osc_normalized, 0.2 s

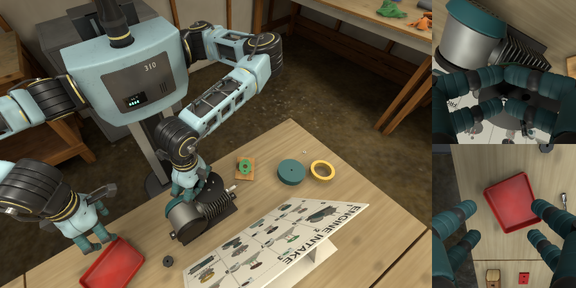R 411 -264 216, 0 0 -100, 100 0 0, 54, tips 18 -35 131, 19 35 131, -19 34 131, -19 -35 131. L 429 -25 180, 0 0 -100, -47 88 0, 0, tips 19 7 109, 19 -7 109, -19 -9 109, -19 8 109. Base. Camera 706 -87 723, -54 28 -79, 54 84 -7

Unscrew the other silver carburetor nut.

[0.000, 0.000, 0.000, 0.000, 0.000, 0.000, 0.04, 0.000, 0.000, 0.000, 0.000, 0.000, 0.000, 0.000, 0.000, 0.000, 0.000, 0.000, 0.000, 0.015, -0.018, 0.005, 0.001, -0.001, 0.343, 0.99, 0.000, -0.010, -0.012, 0.000, 0.019, -0.018, 0.000, 0.020, -0.017, 0.000, -0.021, -0.017, 0.000, 0.000, 0.000]
